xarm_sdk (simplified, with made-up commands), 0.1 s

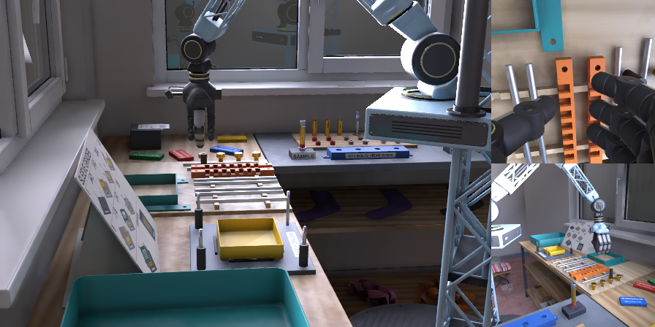R 707 88 149, 5 -11 -99, 41 -91 12, 33, tips 0 -29 176, 30 27 178, 0 27 178, -30 27 178. Base. Camera -197 1828 627, 38 -88 -28, -92 -40 0
arm.set_servo_cartesian([706.6, 88.2, 148.6, 172.9, 0.1, 24.2])
arm.set_gripper_position(182)
arm.move_thumb(0.0, -28.8, 175.9)
arm.move_index(30.3, 26.5, 177.9)
arm.move_middle(0.0, 27.0, 178.1)
arm.move_ring(-30.3, 26.7, 177.9)
base.move(0.0, 0.0, 0.0)

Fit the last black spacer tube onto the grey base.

arm.set_servo_cartesian([737.9, 28.0, 140.5, 173.4, -0.1, 23.2])
arm.set_gripper_position(184)
arm.move_thumb(0.0, -29.0, 175.9)
arm.move_index(30.3, 26.3, 178.1)
arm.move_middle(0.0, 26.9, 178.1)
arm.move_ring(-30.3, 26.8, 177.8)
